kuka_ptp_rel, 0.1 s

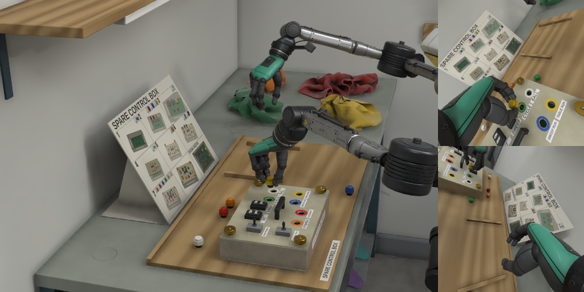R joints 109 39 -78 62 107 -76 -35, 662 -198 185, 0 -1 -100, 54 84 -1, 37, tips 15 21 124, 23 72 125, 6 73 125, -10 40 66, -21 39 60. L joints 132 64 -113 110 93 -54 17, 552 199 130, 0 0 -100, -87 50 0, 17, tips 15 -32 124, 23 -64 125, 6 -64 125, -10 -41 57, -21 -41 51. Torso joints 169. Base. Camera 162 1782 898, 29 -88 -38, -95 -31 -2

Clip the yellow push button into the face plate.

R: PTP_REL {A1 0.00, A2 -0.11, A3 -0.01, A4 -0.16, A5 -0.01, A6 -0.02, A7 -0.05}
R: GRIP(36.8)
L: PTP_REL {A1 0.11, A2 0.52, A3 0.17, A4 3.73, A5 -2.32, A6 -0.36, A7 3.98}
L: GRIP(2.3)
